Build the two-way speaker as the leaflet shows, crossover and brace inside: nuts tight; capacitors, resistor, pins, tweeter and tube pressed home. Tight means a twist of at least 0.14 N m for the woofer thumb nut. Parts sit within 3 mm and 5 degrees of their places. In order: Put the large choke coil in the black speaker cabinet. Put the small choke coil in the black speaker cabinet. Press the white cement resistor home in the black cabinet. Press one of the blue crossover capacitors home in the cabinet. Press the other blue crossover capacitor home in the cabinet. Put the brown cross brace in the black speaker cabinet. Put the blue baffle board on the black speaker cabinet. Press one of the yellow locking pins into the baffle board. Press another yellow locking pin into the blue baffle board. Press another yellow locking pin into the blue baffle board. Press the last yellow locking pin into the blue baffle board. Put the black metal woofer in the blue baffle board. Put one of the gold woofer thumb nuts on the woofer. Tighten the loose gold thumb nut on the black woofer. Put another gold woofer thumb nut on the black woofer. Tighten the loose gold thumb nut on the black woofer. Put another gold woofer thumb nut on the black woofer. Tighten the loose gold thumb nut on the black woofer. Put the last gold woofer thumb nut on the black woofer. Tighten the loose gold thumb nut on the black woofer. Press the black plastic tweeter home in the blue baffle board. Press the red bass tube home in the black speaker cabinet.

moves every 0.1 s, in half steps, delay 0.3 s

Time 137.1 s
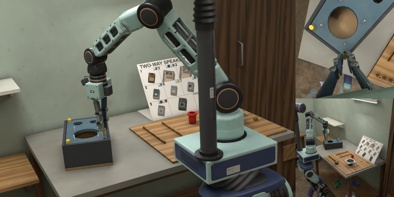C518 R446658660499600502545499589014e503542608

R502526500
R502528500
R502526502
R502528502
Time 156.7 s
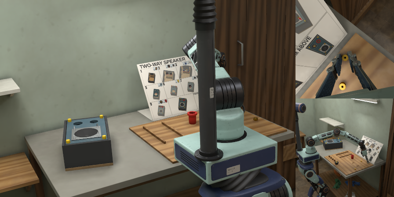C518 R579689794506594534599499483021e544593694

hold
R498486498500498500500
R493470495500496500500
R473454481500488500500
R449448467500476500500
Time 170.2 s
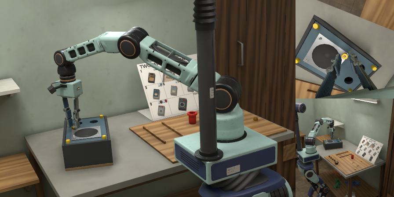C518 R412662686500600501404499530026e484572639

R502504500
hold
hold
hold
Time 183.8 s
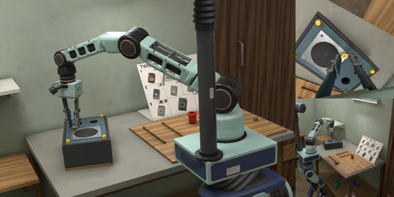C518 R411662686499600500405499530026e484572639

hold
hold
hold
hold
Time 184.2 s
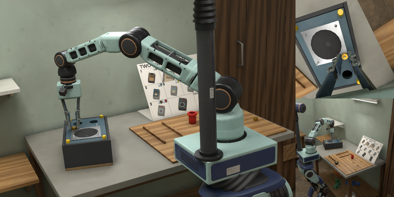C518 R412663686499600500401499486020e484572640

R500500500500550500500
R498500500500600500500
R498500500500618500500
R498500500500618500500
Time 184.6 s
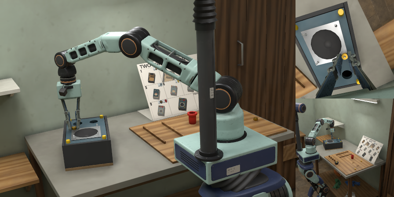C518 R412663686499600500401499486019e484572640

R498500500500618500500e487508480
R498500500500618500500
R498500500500620500500
R498500500500618500500
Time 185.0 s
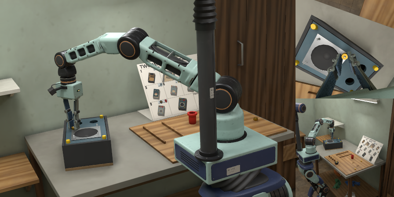C518 R412663686499600501428499570019e482573636

R498500500500618500500
R498500500500622500500e485516482
R498500502500618500500
R498500502500620500500
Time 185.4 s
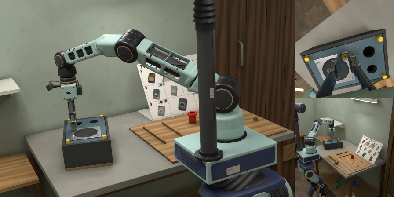C518 R412663686500600501498499600019e480574633

R498500502500620500500
R498500502500620500500
R500500502500618500500
R500500502500620500500e488516484
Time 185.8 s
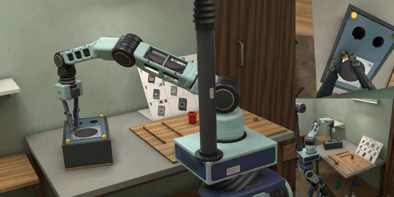C518 R412663686500600501584499554019e478578630

R500500502500620500500
R500500500502622500500
R500500500502620498500
R500500500500620498500
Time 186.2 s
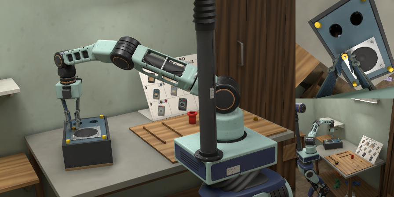C518 R412663686500600500598500480019e476579628

R500500500500620500500
R500500500500620500500e492514487
R500502500500620500500
R500502500500614500500
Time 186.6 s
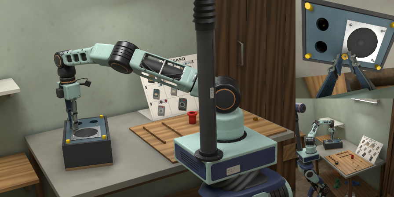C518 R412664687500600500546500411019e475582625

R500500500500586500500
R500500500500550500500
R500500500500524500500
hold
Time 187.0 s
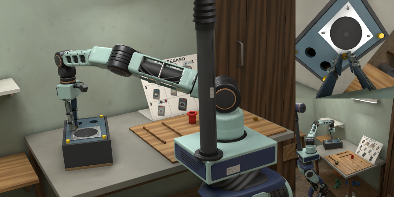C518 R412664687500600500453500412019e473584623

hold
R500500500500500500510
R500500500500500500506
hold
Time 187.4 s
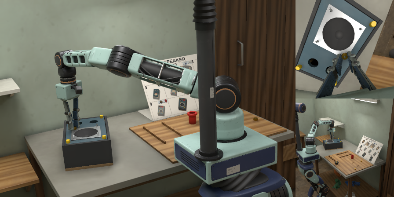C518 R412664687500600500439500420019e473585623

hold
R500500500500490500500
R500496500500450500500
R500492500500406500500e505492505
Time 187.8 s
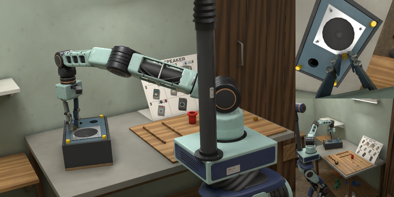C518 R412664687500600500439500421026e473585623

R500494500500386500500e505492505
R500496500500380500500
R500498502500380500500
R500500500500382500500
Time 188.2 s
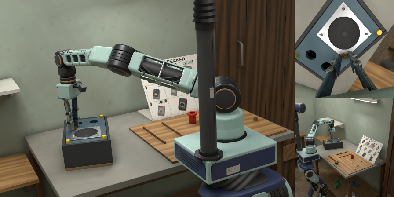C518 R412663687500600500472500404026e474584624

R500500500500380500500e505492507
R500498500500382500500
R500500500500382500500
R500500500500382500500
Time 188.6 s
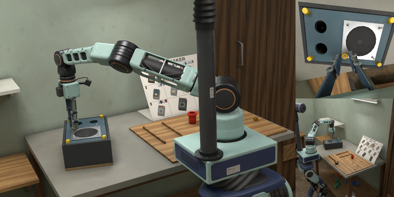C518 R412662687500600500558500418026e475581626

R500500500500382500500
R500500500500382500500e505492509
R500500500500380500500
R498500500500380500500
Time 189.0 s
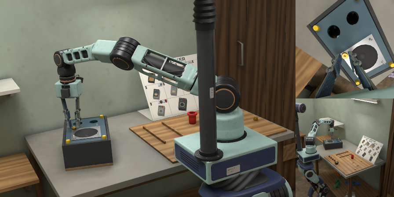C518 R412662687500600501600500504026e477578629

R500500502500380500500
R500500500500382500500
R500500500500382500500e508492511
R500500498500382500500
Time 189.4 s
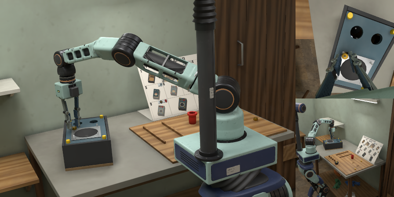C518 R411662687500600501568499574026e478576630

R500502498500382500500
R500502500500384500500
R500504500500402500500
R500506500500428500484
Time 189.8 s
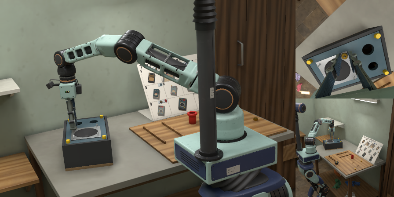C518 R411662686500600501486499599026e480574633

R500506500500462500500
R500502500
hold
hold
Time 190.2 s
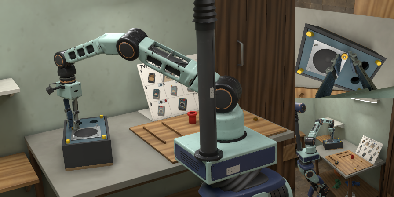C518 R411663686499600500424499564024e482573637

hold
R498502500500550500500e492506485
R498502500500598500500
R498502500502618500500
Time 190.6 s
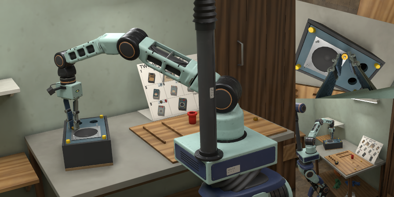C518 R412663686500600500420499560019e483573637

R498502500500622500500
R498502500500620500500
R498502500500620500500
R498502500500618500500e487514482
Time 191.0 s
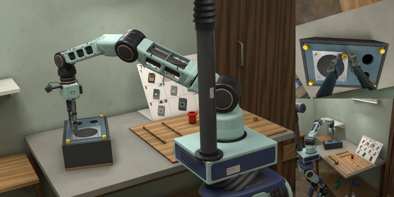C518 R412663686500600501466499594019e481574634

R500502500500618500500
R500502500500620500500
R500502500500618500500
R500502500500618500500
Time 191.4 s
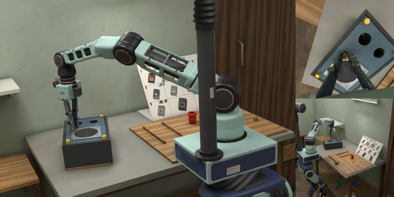C518 R412664686500600501562499579019e478577630

R500502500500620500500e486518486
R500502500500620500500
R500502500500618500500
R500502500500620500500
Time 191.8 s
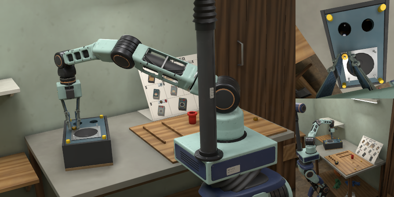C518 R412664687500600501599500513019e477578628

R500502500500614500500
R500502500500594500500
R500502500500566500500
R500502500500536500500
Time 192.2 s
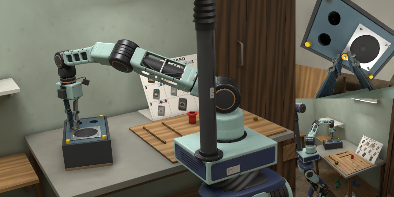C518 R412664687500600501573500432019e475581626

hold
hold
R500502500500502500510
R500502500500502500506
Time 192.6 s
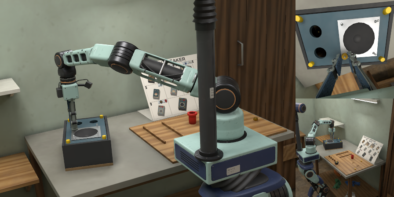C518 R412664687500600501530501405021e474582625

R500500500
hold
hold
hold
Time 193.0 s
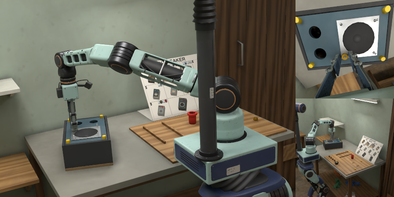C518 R412664687500600501529501404031e474582625

hold
Re506492513
Re513480520
R500500502e518472530
R500498502500500500500e518476530
Re516482526
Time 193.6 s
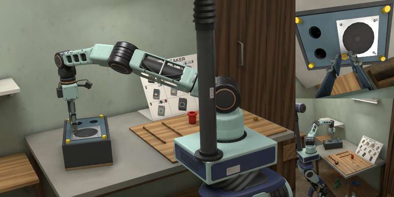C518 R412664686500600501529501404027e475582625

R500500500e514484526
Re516484528
Re516486526
hold
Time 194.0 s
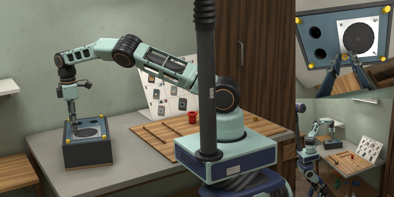C518 R412664686500600500529500404027e478577631

hold
hold
R502486502
R506470503500498500500
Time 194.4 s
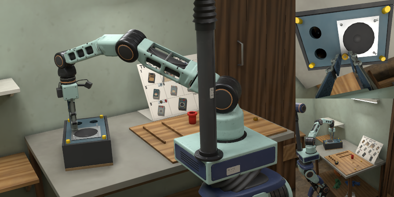C518 R412664687500600500529500404027e481574635

R530460516500492500500
R557460533500488500500
R584472551500482500500
R601492559500478500503
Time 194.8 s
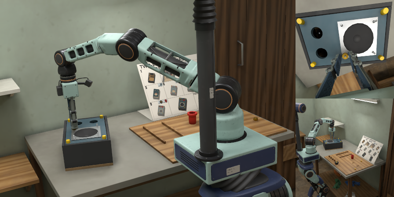C518 R412661687500600500530500405027e482573635

R609506562500476498500
R609512562500476498504
R605516560498476500500
R607518562500476500500
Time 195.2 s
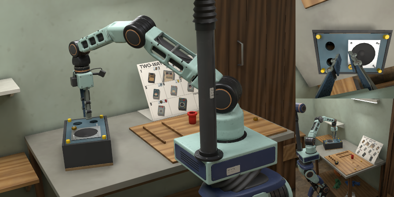C518 R432656698500600501544501410029e494558639

R610516564500476498500
R607516562500476498500
R606518562500478500503
R605516560500478500500
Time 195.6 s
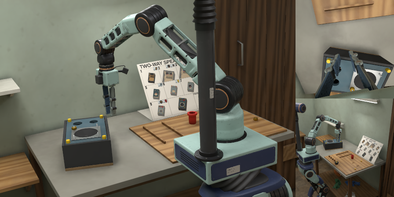C518 R452658710499600500558501418031e501554644

R607516562500476498500
R606518562502476498500
R607520562502476500500
R607518560500476500500
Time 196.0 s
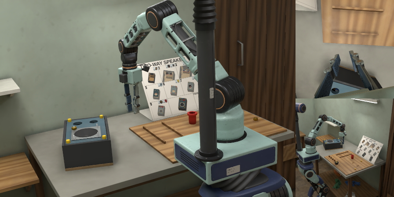C518 R476662723500600500571500430034e511552652

R607516562500476500503
R608516564500478500500
R606516562502478500500
R606518562502476498500
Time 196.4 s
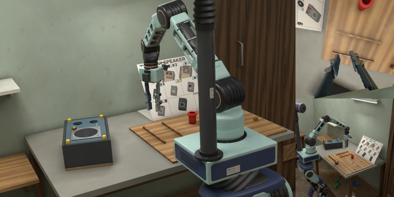C518 R502666738500600500584500446034e523554665

R605516560502476498500
R607516560500476500500
R607518560500476500503
R608520564502476500500
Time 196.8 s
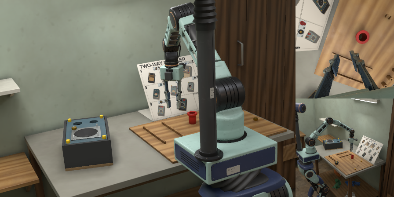C518 R523670750500600500591500460037e531558672

R606522564502478500500
R601526559502478500500
R588530550502480500500
R568532539502486500500
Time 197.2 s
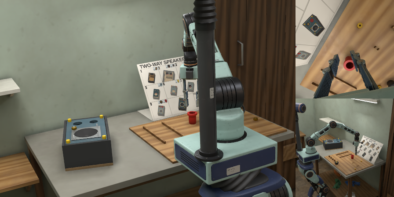C518 R549674765501600500598499479040e547570685

R542530525502492500500
R520524511502496500500
R507512505
hold
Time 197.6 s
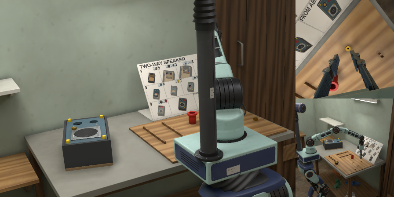C518 R565680774500600500600500491040e556581691

hold
hold
R500514500
R500528500
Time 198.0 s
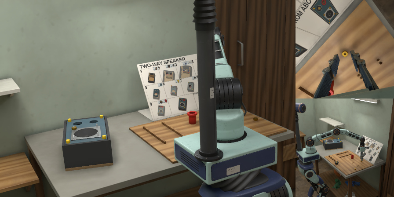C518 R568683775500600501600500493040e557584692

R500534500
R500528500
R500516500
hold
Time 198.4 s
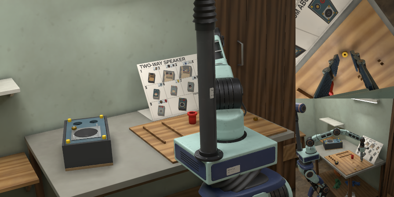C518 R568686775500600501600500492040e557586693

hold
R500500500500500500468
hold
hold
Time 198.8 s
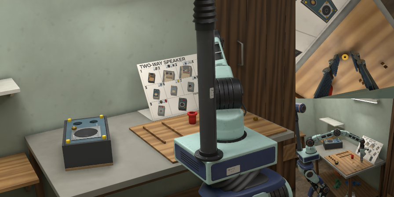C518 R568690775500600501600500492040e557588693

hold
hold
hold
hold
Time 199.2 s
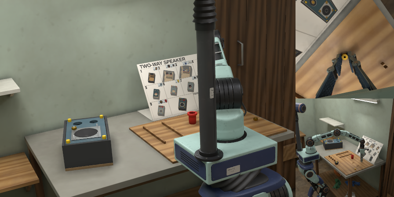C518 R568690775500600501600500492021e557588693

hold
R498486500
R495470497500496500500
R482450484500484500500
R464438471500470500500
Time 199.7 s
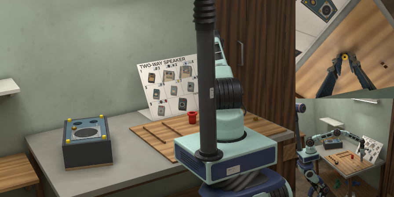C518 R568690775500600501600500492021e557588693

R439438456500452498500
R421448440498438498500
R410462434498430500500
R408472430498426500500
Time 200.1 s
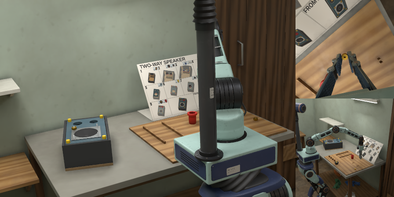C518 R560677770501600502599499515021e554573687

R405480428498424500500
R405482428498424500500
R405482428498424500500
R408482430498424498500
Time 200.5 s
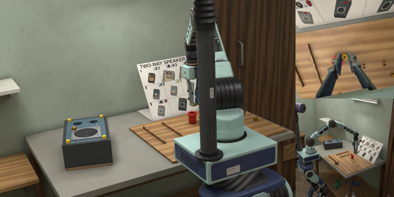C518 R543671757501600502581498559021e549561679

R405482428498424500500
R406482430498424500500
R408482430498424500500
R406482430498426500500
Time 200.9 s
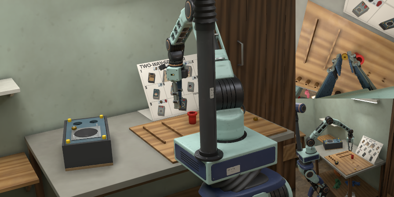C518 R522667741500600502536498593021e545551670

R406482430498426500500
R408482430498424500500
R408482430500424500500
R406482430500426500500
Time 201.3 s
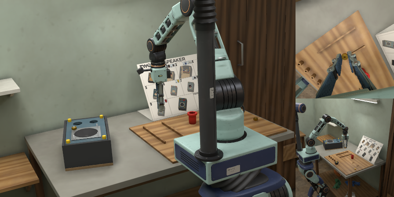C518 R501663726500600501479499598021e541545663

R403482429498424500500
R406482430498424500500
R406482430498424502500
R408484432498426502500
